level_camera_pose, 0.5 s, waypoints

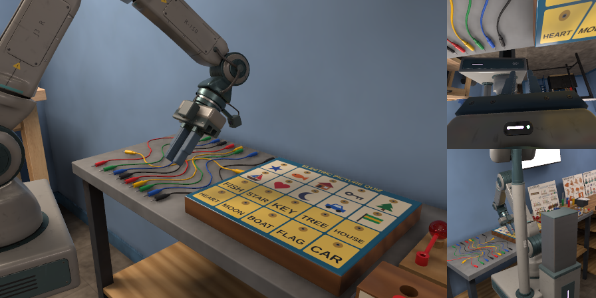R -101 288 747, -51 74 -44, 65 0 -76, 24. Base. Camera 1222, 0 34 94, 100 0 0
R475572437449574456565500424024 B500500500

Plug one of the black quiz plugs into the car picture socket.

R472587448440557444569500427024
